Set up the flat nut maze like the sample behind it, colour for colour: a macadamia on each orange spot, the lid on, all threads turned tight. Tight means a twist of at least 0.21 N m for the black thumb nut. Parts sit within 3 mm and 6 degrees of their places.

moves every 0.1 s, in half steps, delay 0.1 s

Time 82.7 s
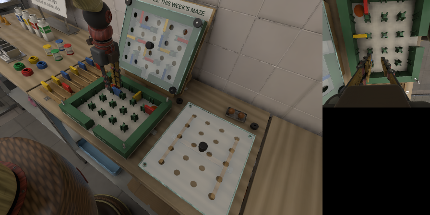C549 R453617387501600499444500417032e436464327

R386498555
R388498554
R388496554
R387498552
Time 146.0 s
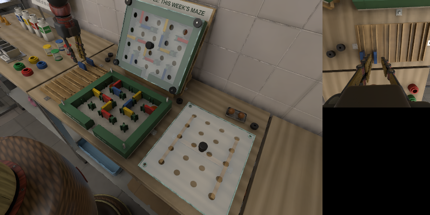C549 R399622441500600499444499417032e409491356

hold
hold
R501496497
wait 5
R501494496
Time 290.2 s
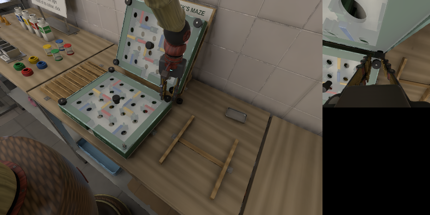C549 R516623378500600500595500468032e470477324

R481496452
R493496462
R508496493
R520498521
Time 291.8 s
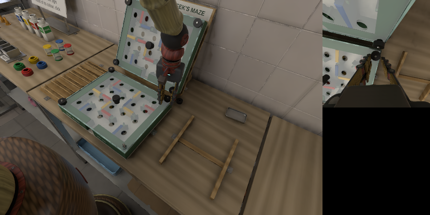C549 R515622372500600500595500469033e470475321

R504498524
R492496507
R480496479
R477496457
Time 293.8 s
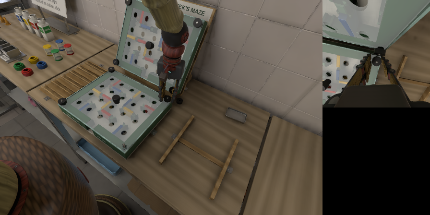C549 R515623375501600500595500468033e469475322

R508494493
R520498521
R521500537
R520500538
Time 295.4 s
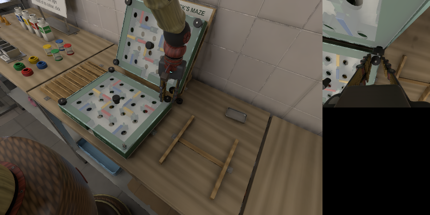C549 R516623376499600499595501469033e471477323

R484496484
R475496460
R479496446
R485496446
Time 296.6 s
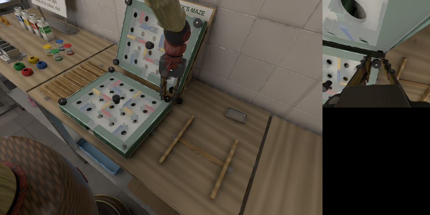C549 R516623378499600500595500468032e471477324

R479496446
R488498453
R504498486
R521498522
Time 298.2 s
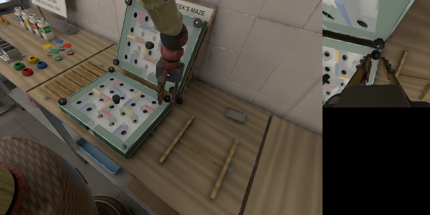C549 R515622372500600500595500469033e470475321

R508498516501484497500
R496496501501470497500
R494494496503462497500
R495494493502464499500
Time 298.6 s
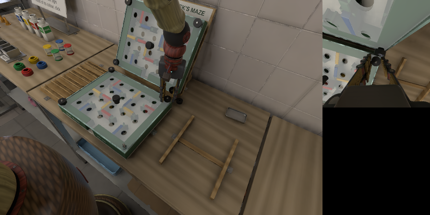C549 R516623376500600499598500479032e470476323

R498496494502476499500
hold
hold
R499498496
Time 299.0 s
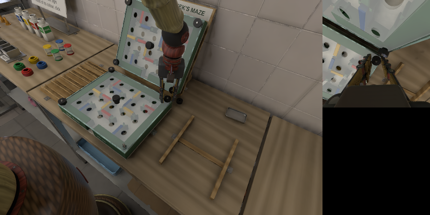C549 R516622376500600501600500497031e470476322

hold
hold
R501496497500502500468
hold
hold
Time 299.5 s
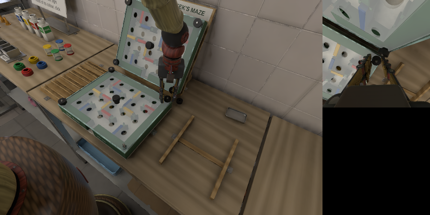C549 R516622376500600500600500497031e470476322

R499498496500502500500
R499498496500510500500
R499498496501518502500
R499498496501520502500
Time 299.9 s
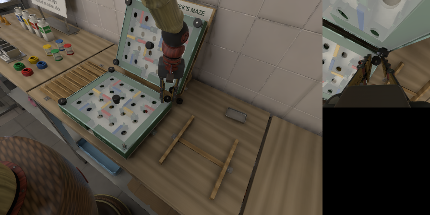C549 R516622376501600500600499494029e470476322

R498498494500518500500
R496498495500514500500
hold
hold
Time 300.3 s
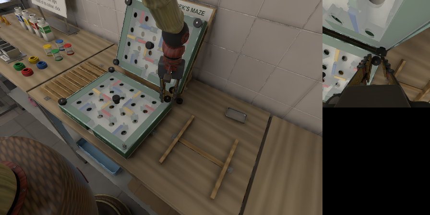C549 R516622376501600501599500483029e470475322

R499496498500500500500
hold
hold
hold
R499496498500500500513
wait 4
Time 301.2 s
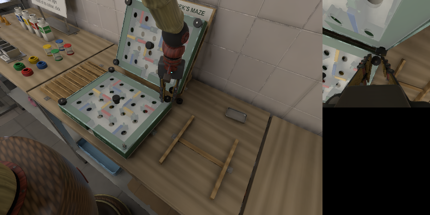C549 R516622376501600501598500482029e470476322

hold
hold
hold
R501496496
R499480496500502500500
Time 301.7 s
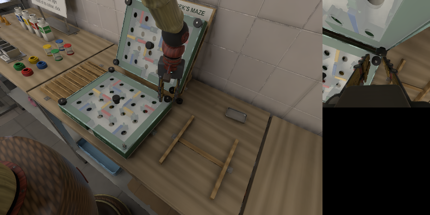C549 R516622376501600501598500482042e470476322

R499458496
R509446488504492501500
R524450477508478499500
R541468465515464499500
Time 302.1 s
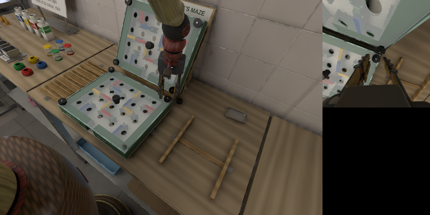C549 R516616375501600502599500484042e468471319

R554486462519452500500
R561500468522446501500
R562506485522444501500
R559510505522444503500
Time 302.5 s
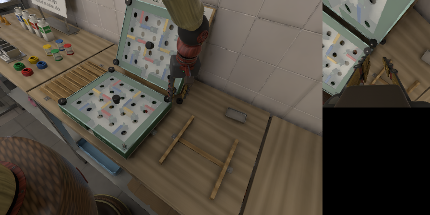C549 R527612368498599514599500516042e473470311

R552514520523444505500
R538528529522444507500
R525542534520444510500
R508556535519450510500
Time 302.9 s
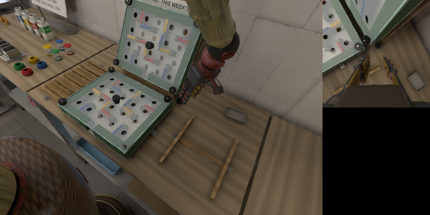C549 R538616372486596526585498553042e485480310

R495562534516456509500
R487554528510472505500
R486538520
R491518510
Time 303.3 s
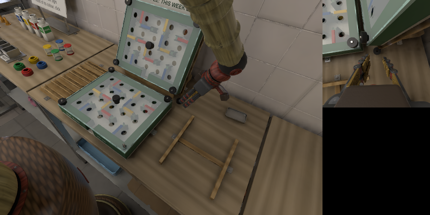C549 R539629379470591528564498577042e495496315

R494504502
hold
hold
hold
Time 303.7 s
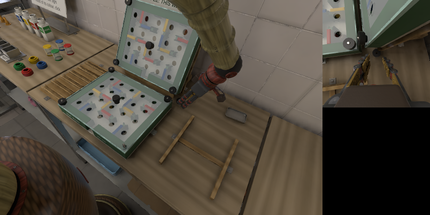C549 R538632381470591528564497577042e495498316

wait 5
R497496499
hold
hold
R492500503
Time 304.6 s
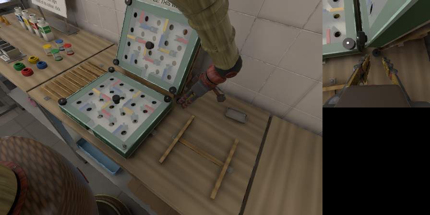C549 R538632381471591528564497577042e495498316

R488504508500502500500
R485508512498504501500
R485508512
R485508512498502501500
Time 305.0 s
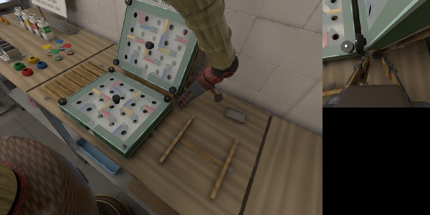C549 R536634383471591528566498576042e494499317

R487506511501504502500
R490504508
R493502505500502500500
R494500502
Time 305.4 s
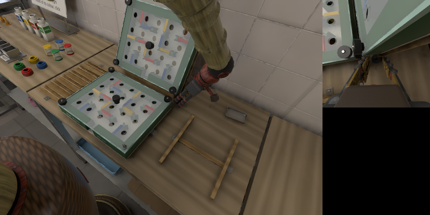C549 R534635385470591529567498574042e494500319

hold
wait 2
R499498498500500500485
hold
hold
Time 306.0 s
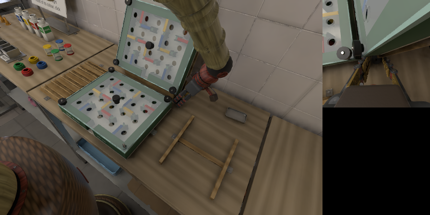C549 R533636385471591528567499574042e494500319

hold
hold
hold
R497496499
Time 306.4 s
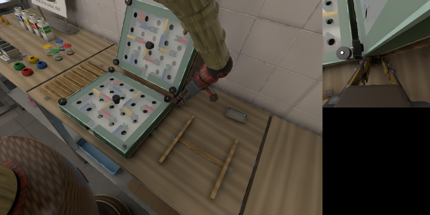C549 R533636385471591528567499574032e494500320

hold
R499496496
R502496495
R507494489
R513494483
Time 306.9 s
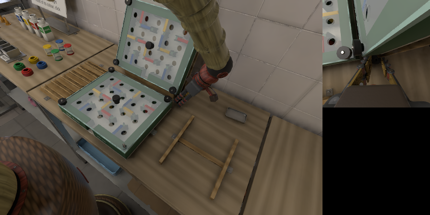C549 R533636385471591528567499574030e494500319

R520496478
R523496475
R523498475
R520496478
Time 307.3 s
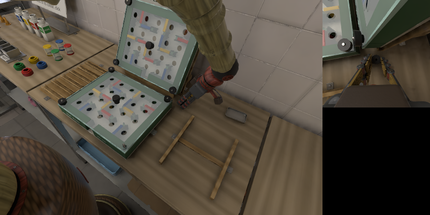C549 R537636381471591528567499574030e496501317

R513498483
R507496489
R502498495
R501496497
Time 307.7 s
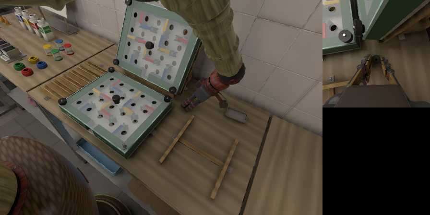C549 R541636378470591528567499574030e498501315

hold
R497496499
hold
R497496499500500500512
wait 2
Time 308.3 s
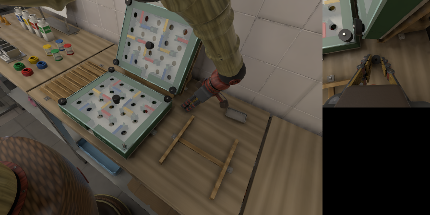C549 R541636377471591528567499574030e498501315

hold
hold
hold
R496496499499500498500
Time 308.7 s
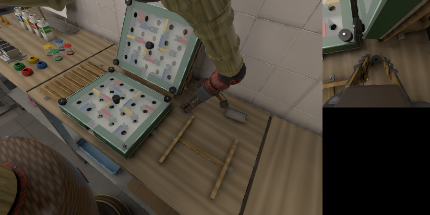C549 R541636377471591528567499574042e498502315

R496496501496500495500
R494498502490500489500
R492498503481500483500
R491500503478500478500
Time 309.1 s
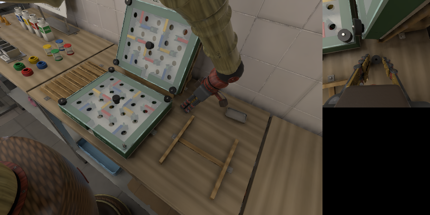C549 R541636378474593525567499574042e496500316

R492500503477500476500
R494500502479500478500
R496500499483500483500
R496500499488500489500
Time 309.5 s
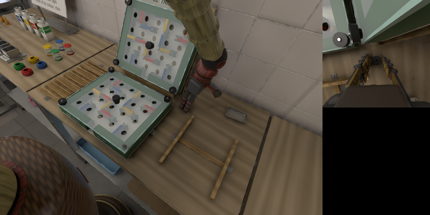C549 R540636378489599510567499574042e489496322

R497498499494500494500
hold
hold
hold
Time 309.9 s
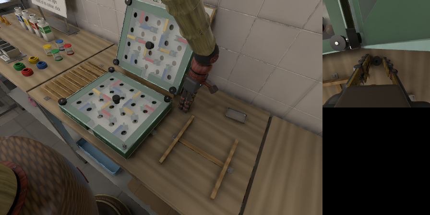C549 R539637379495600505567500574042e487495324

R499496498500500500481
R499496498
hold
hold
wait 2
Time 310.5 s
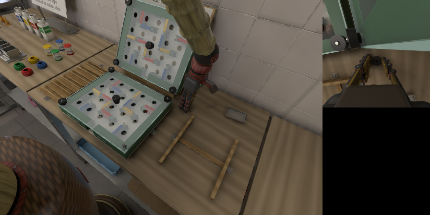C549 R539637379495600505567500574034e487495324

hold
hold
R499486498
R499466498
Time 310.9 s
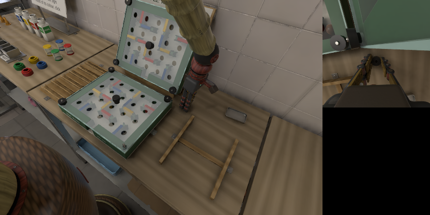C549 R539637379495600505567500574029e487495324

R497440497
R493420492
R486414484
R474420475
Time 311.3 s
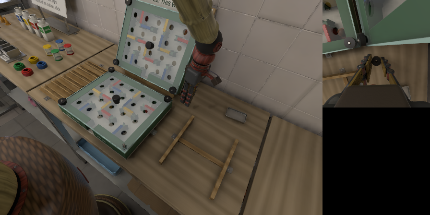C549 R539624378495600505567499574029e484488322

R461434463498504501500
R451448451498512501500
R439464441499522503500
R427478430501530502500
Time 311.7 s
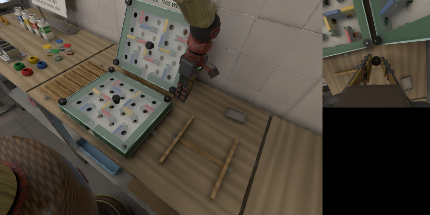C549 R530612369496600505571499570029e476474315

R417490421500536500500
R411494417498542501500
R411496415499546503500
R413496414499546503500
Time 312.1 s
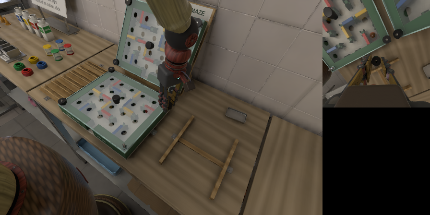C549 R513610353498600507588499548029e465463304

R413498414499546503500
R411496415498546501500
R413498416498542501500
R416500417499538503500
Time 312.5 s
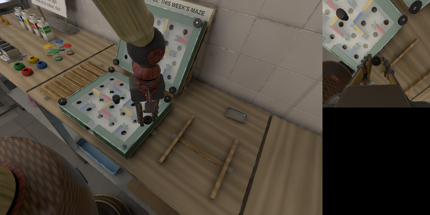C549 R494610335500600508599498515029e453455293

R426504426499532503500
R438510439499524503500
R455514456498514501500
R474520473498506501500
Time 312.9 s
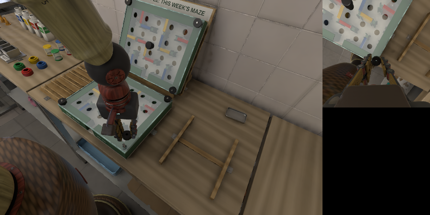C549 R479612320501600508600499494029e444451285

R489518487
R496508495
hold
hold
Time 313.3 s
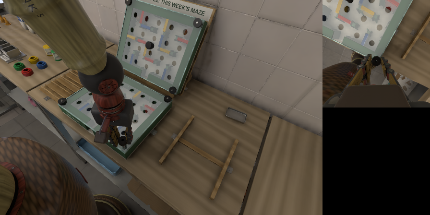C549 R477615318501600507600500493029e444452286

R499496496
hold
hold
hold
hold
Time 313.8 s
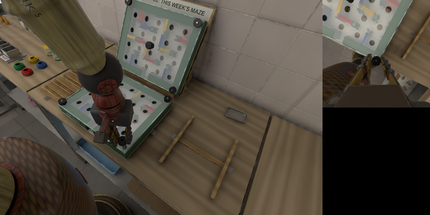C549 R477615318501600507600500493029e444452285

R501498497
hold
R501498497
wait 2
R501500496
R501502496
R501504496
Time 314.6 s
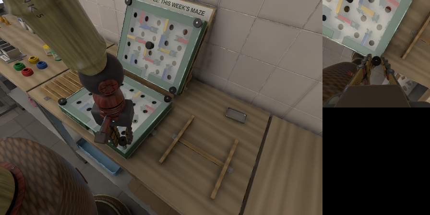C549 R477615318501600507600500493029e444452285

hold
R499500498
hold
hold
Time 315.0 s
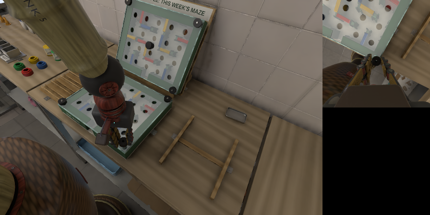C549 R477616318501600507600500493029e445453286

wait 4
R499498498
R497500499
R497502499
R499502498
R499504498
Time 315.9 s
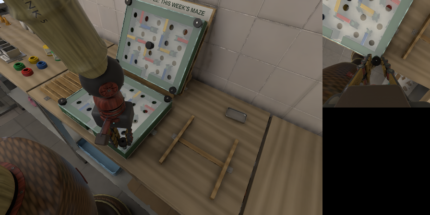C549 R477617318501600507600500493029e445453286

R499506498
R501508497
R501508497
R499508498
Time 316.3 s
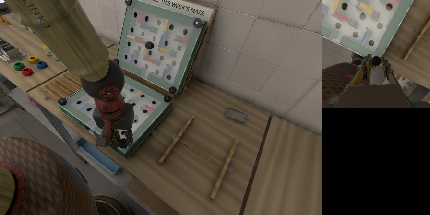C549 R477619318501600507600500493029e446454287

R499508498
R499508496
R499506496
R499504498
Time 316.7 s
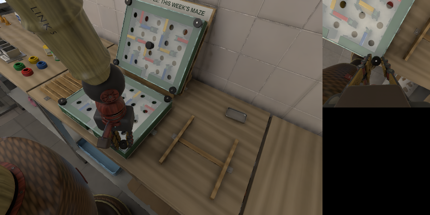C549 R477621318501600507600500493029e448456289

R501504497
R499496498
hold
hold
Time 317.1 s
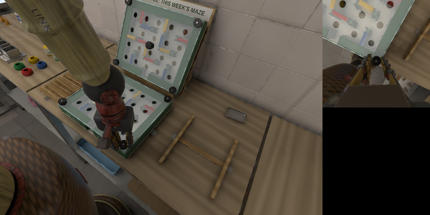C549 R477622318501600507600500493029e448456289

hold
hold
hold
R499498498500516500500
R499498498500530500500
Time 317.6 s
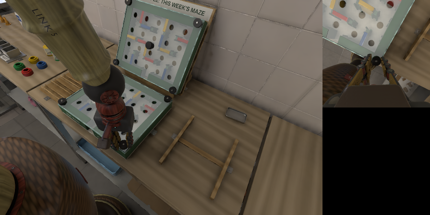C549 R477622318501600507600500492029e448456289

R499498498500524500500
hold
hold
R497500497492500503510
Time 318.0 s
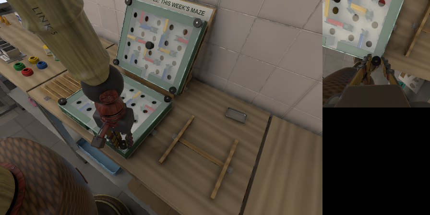C549 R477622318502600507598500479029e449455290

R494502494487500507503
R486502484489500506500
R480502473e506498506
R480502462
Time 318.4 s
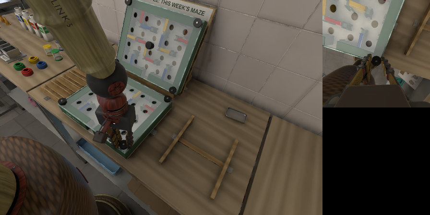C549 R477622318500600501598500478029e451455293

R488502460
R503502490
R519498523
R522498539
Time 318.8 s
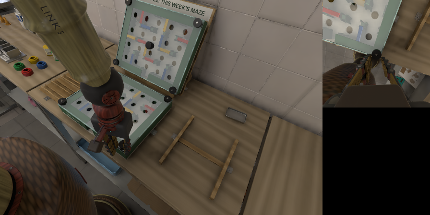C549 R476622314499600501598501478032e452455292

R515498537
R502498525
R491496510
R480496479
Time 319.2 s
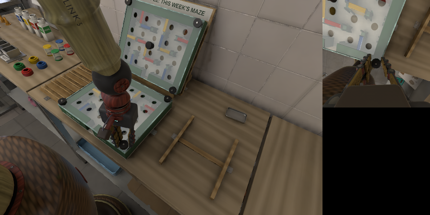C549 R478622321499600500598501478032e453456296

R477496457
R480498450
R491496463
R502496489
